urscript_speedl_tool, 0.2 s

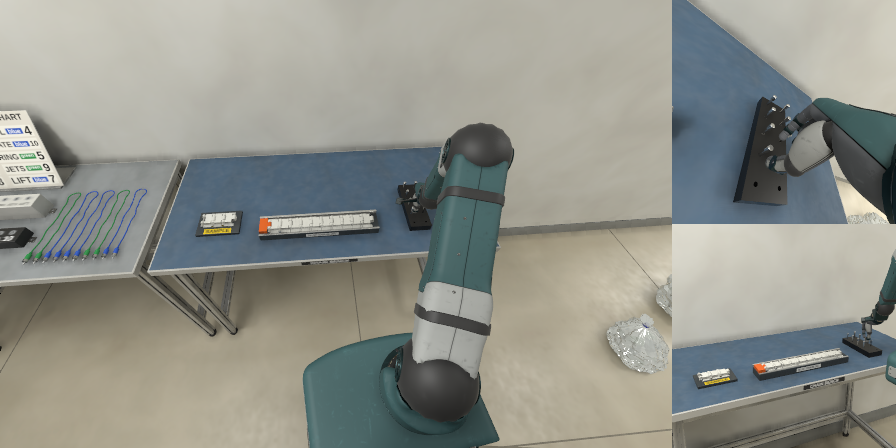R 295 772 686, 3 99 12, 26 -12 96, 19, tips 15 23 125, 15 71 125, 7 43 74. Base. Camera 1713, 0 79 61, 100 0 0

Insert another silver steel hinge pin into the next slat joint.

speedl(in_tool([0.015, 0.006, 0.046, 0.00, 0.00, -0.02]), a=5)
rq_move(226)
set_thumb([-0.001, 0.031, 0.000])
set_index([0.000, -0.024, 0.000])
set_middle([0.000, 0.000, 0.000])
set_base([0.000, 0.000, 0.00])
